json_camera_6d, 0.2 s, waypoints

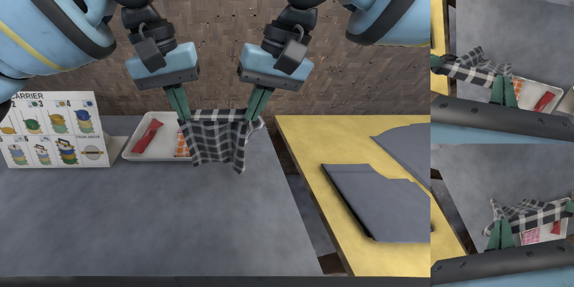R 82 -66 320, -18 68 71, -98 -12 -14, 2. L -69 -68 320, 18 69 70, -98 12 13, 2. Base. Head 0 46. Camera 1306, 0 -70 -72
{"right": {"position": [0.082, -0.066, 0.320], "rotation": [0.011, 0.720, -0.694, -0.983, -0.118, -0.138], "gripper": 0.002}, "left": {"position": [-0.069, -0.068, 0.320], "rotation": [-0.005, 0.717, -0.697, -0.983, 0.123, 0.134], "gripper": 0.002}, "base": [0.000, 0.000, 0.000], "head": [0.001, 0.799]}

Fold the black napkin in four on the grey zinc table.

{"right": {"position": [0.084, -0.065, 0.321], "rotation": [0.005, 0.720, -0.694, -0.985, -0.117, -0.129], "gripper": 0.000}, "left": {"position": [-0.071, -0.068, 0.321], "rotation": [0.000, 0.717, -0.697, -0.985, 0.122, 0.125], "gripper": 0.000}, "base": [0.000, 0.000, 0.000], "head": [0.001, 0.799]}
